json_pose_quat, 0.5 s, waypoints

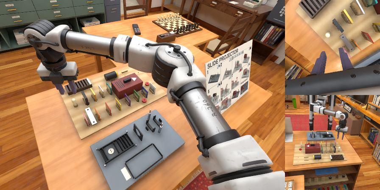R 831 191 148, -1 -1 -100, -33 -94 1, 34. Base. Camera 374 137 578, 56 -36 -75, -45 -89 9
{"arm": {"position": [0.831, 0.191, 0.148], "rotation": [0.005, 0.986, -0.168, -0.003], "gripper": 0.034}, "base": [0.000, 0.000, 0.000]}

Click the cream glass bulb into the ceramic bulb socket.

{"arm": {"position": [0.858, 0.186, 0.102], "rotation": [0.004, 0.983, -0.185, 0.001]}, "base": [-0.001, 0.000, 0.000]}
